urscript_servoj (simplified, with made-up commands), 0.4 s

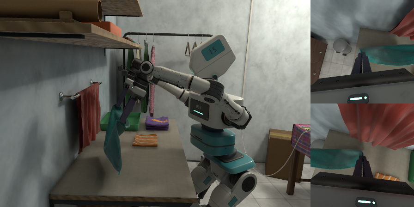R joints 122 26 -93 76 -88 96 65, 587 -169 1047, 42 -10 -90, -28 -96 -3, 4. L joints 125 20 -105 58 -73 82 32, 646 153 1047, 43 -7 -90, -8 -100 4, 4. Torso joints 203. Base. Camera 920 1198 1349, -37 -90 -20, -93 38 3
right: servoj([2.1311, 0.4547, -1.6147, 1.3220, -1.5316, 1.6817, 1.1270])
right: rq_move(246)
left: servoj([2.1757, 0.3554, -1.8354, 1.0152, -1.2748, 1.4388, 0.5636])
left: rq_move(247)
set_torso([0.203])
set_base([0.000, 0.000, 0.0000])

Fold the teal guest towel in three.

right: servoj([2.1305, 0.4617, -1.6128, 1.3332, -1.5345, 1.6751, 1.1340])
right: rq_move(243)
left: servoj([2.1756, 0.3566, -1.8351, 1.0164, -1.2749, 1.4381, 0.5619])
left: rq_move(255)
set_base([0.000, 0.000, 0.0001])
